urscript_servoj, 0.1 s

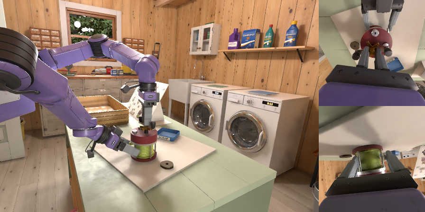R joints 100 -14 50 89 10 53 -76, 492 203 51, 66 49 -56, -60 80 0, 79. L joints 119 37 53 90 88 87 -140, 552 209 167, 0 0 -100, -40 92 0, 21. Torso joints 685. Base. Camera 651 -466 394, -7 97 -23, 100 8 4
servoj([1.7402, -0.2453, 0.8639, 1.5545, 0.1706, 0.9210, -1.3329]) # right
rq_move(40) # right
servoj([2.0747, 0.6545, 0.9270, 1.5744, 1.5394, 1.5148, -2.4456]) # left
rq_move(198) # left
set_torso([0.685])
set_base([0.000, 0.000, 0.0000])

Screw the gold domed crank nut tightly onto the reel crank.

servoj([1.7395, -0.2449, 0.8635, 1.5532, 0.1693, 0.9181, -1.3330]) # right
rq_move(65) # right
servoj([2.0756, 0.6541, 0.9251, 1.5745, 1.5414, 1.5129, -2.8046]) # left
rq_move(255) # left
set_base([0.000, 0.000, 0.0003])
